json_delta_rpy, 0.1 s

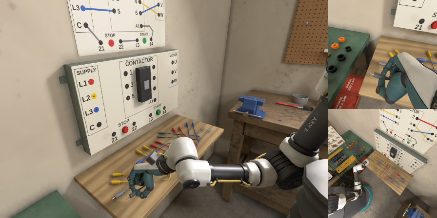R 502 -315 65, 41 30 -86, 58 -81 -1, 2, tips 18 34 106, 19 57 107, 6 45 63, -10 43 56, -22 42 51. Base. Camera 471 105 549, -14 -90 -41, -99 16 -2

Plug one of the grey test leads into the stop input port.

{"arm": {"position": {"x": 1.1, "y": -8.8, "z": 19.6}, "rotation": {"roll": 2.8, "pitch": -0.2, "yaw": -2.3}, "grip": 0.00}}
